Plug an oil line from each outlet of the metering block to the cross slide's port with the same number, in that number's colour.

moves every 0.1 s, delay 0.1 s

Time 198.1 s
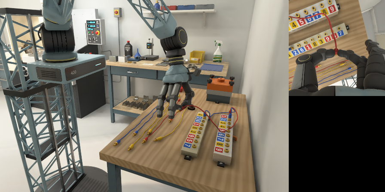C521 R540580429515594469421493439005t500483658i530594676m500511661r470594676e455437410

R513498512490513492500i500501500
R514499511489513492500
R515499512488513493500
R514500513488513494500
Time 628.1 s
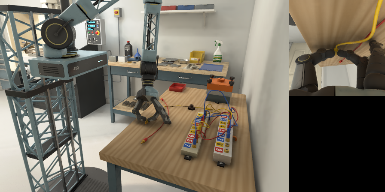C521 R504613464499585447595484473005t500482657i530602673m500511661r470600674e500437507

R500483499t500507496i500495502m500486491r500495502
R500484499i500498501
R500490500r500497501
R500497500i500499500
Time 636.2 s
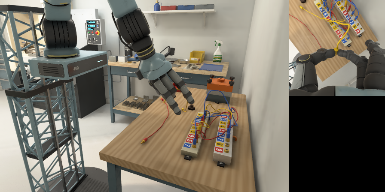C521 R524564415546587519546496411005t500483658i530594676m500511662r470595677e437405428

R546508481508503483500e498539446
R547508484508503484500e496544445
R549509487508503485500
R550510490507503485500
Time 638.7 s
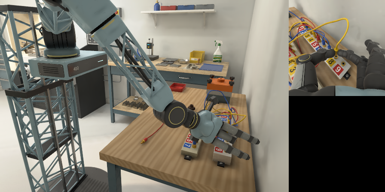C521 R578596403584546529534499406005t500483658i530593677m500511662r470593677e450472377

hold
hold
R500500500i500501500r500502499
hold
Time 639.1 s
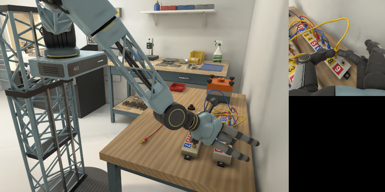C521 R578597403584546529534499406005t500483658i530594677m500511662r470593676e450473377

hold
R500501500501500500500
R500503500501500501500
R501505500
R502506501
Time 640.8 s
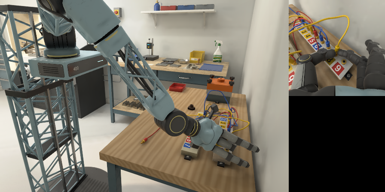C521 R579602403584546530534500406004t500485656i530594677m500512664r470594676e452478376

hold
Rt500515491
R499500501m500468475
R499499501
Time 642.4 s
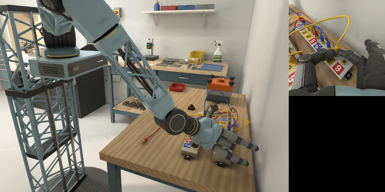C521 R578601403583547530534500406004t500484657i530593677m500511663r470593677e451477376

R501501500
hold
R500500500
hold
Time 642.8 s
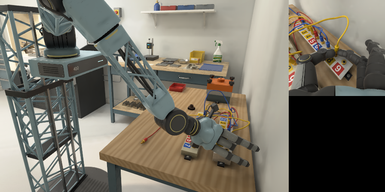C521 R579602403583547530534500406004t500484657i530594677m500511663r470594676e451477376

hold
R500501500
R500502500
R500503500
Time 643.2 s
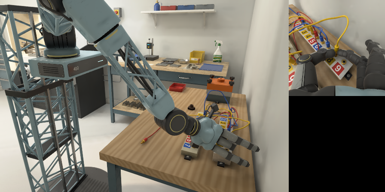C521 R579602403583546530534500406004t500484657i530594676m500511663r470594676e452477376

R500503500
R500504500t500509495m500480484
R500504501t500511494m500477482
Rt500513493m500475480
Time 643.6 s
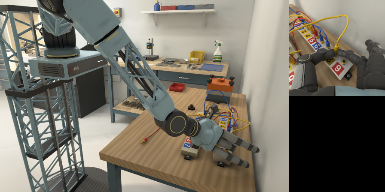C521 R579603403583546530534500406005t500483658i530594676m500511663r470594676e452478376

Rt500514491m500473478
Rt500516490m500471476
Rt500517490m500469475
hold
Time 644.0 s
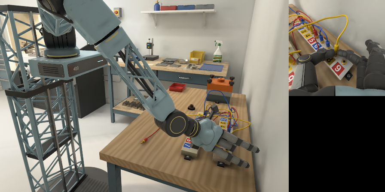C521 R579603403583546530534500406004t500483658i530594676m500511663r470594676e452478376

hold
hold
R499501500
hold
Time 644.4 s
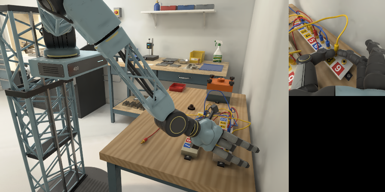C521 R579603403583546530534500406004t500483658i530594676m500511663r470594676e452478376

R498501500
hold
hold
hold
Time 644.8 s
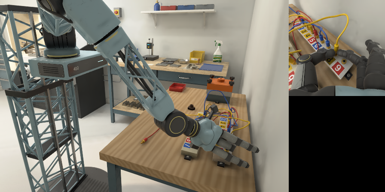C521 R578603403583546530534500406004t500483658i530594676m500511662r470594676e452478376

hold
hold
hold
hold
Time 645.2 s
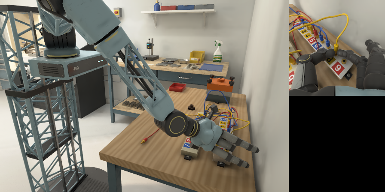C521 R578603403584546530534500406004t500483659i530594676m500510662r470594676e452478376

hold
hold
hold
hold
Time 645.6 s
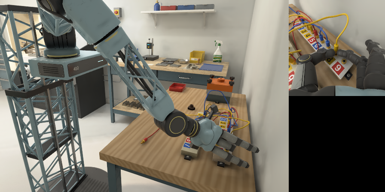C521 R578603403584546530534500406004t500483659i530594676m500510662r470594676e452478376

hold
hold
R498502500
Rt500518488m500471476
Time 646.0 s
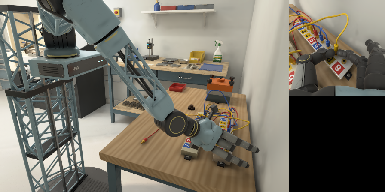C521 R578603403584546530534500406004t500482659i530594676m500510662r470594676e451478376

hold
hold
hold
hold
R499501500
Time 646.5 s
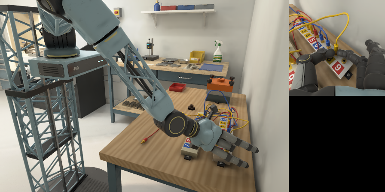C521 R578603402584546530534500406004t500482659i530594676m500510662r470594676e451478376

R499500500
hold
R500499500
Rt500517489i500499500m500473479
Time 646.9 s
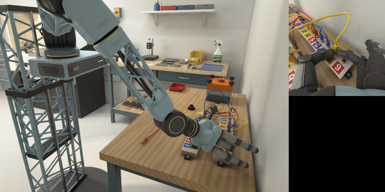C521 R578603402583546530534500406004t500482659i530594676m500510662r470594676e451478376

Rt500516489m500474480r500499500
Rt500513491i500497501m500479484r500497501
Rt500510493i500496502m500484488r500496502
Rt500509494i500498501m500485489r500499501
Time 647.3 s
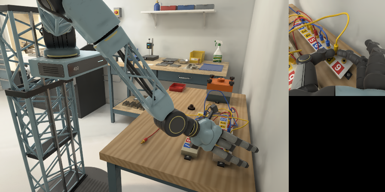C521 R578602402583546530534500406004t500482659i530593677m500510662r470592677e451478376

Ri500501500r500501500
hold
hold
R499501500i500502499m500485490r500502499
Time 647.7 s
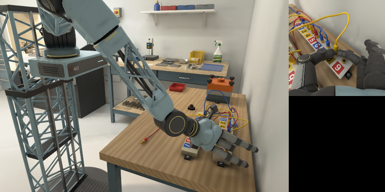C521 R578602402583546530534500406005t500482659i530593677m500510662r470592677e451478376

R499502500
hold
R500502500t500511493m500482488
Rt500513492m500480486
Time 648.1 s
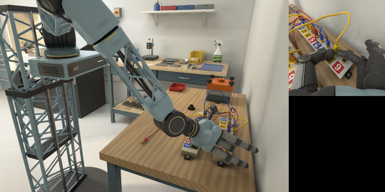C521 R578603402583546530534500406005t500482659i530594677m500510662r470594677e451478376

Rt500515490m500477484
Rt500516489m500475481
Rt500518488m500472479
Rt500519487m500471478
hold
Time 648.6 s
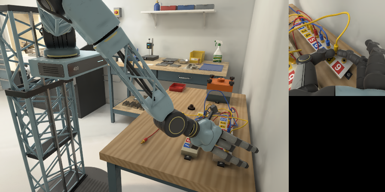C521 R578603402583546530534500406005t500482659i530594677m500510662r470594677e451478376

R500502500
R500503500
R500504500
R500504500
hold
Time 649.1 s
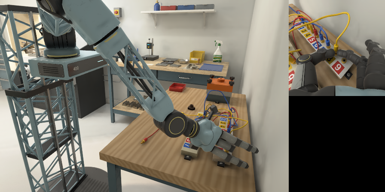C521 R578603402584546530534500406005t500482659i530594677m500510662r470594677e451479376

hold
R500502500
hold
hold
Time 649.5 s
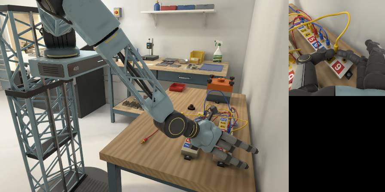C521 R578604402583546530534500406005t500482659i530594677m500510662r470594677e452479376

hold
hold
hold
R500503500
R500505500
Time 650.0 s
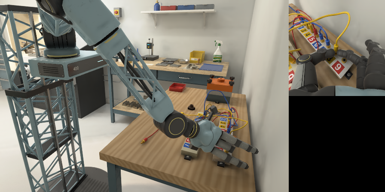C521 R578604402584546530534500406005t500482659i530594677m500510662r470594677e452479376

hold
Rt500519486m500472479
hold
hold
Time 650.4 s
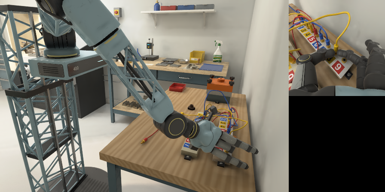C521 R578604402584546530534500406005t500483658i530594677m500510662r470594677e452479376

R500502500t500510494m500484491
R500500500t500500501m500499500
Rt500499500m500501500
R501498500t500499500
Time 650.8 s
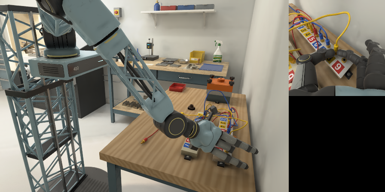C521 R578604402583546530534500406005t500482659i530594677m500510662r470594677e451479376

R503489502500503500500t500498500m500502500
R504479503500505500500m500502500
R504478503500504500500t500495499i500509496m500506499r500509496
R505483502t500493499i500519490m500509499r500517491
